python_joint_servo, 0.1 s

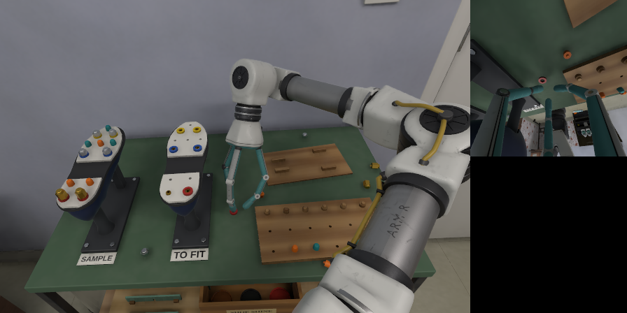R joints 127 45 -110 89 -52 97 6, 522 -155 42, -46 17 -87, -75 -60 28, 26, tips 0 -19 200, 17 10 200, -17 10 200. Torso joints 126. Base. Camera 88 -177 590, 74 3 -67, -2 -100 -6
arm.servo_j([2.214, 0.792, -1.923, 1.554, -0.911, 1.701, 0.102])
arm.gripper.move(0.026)
arm.move_thumb(0.000, -0.019, 0.200)
arm.move_index(0.017, 0.010, 0.200)
arm.move_middle(-0.017, 0.010, 0.200)
torso.move(0.126)
base.move(0.000, 0.000, 0.000)

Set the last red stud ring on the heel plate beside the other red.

arm.servo_j([2.304, 0.806, -1.925, 1.677, -1.013, 1.619, 0.194])
arm.gripper.move(0.027)
arm.move_thumb(0.000, -0.020, 0.200)
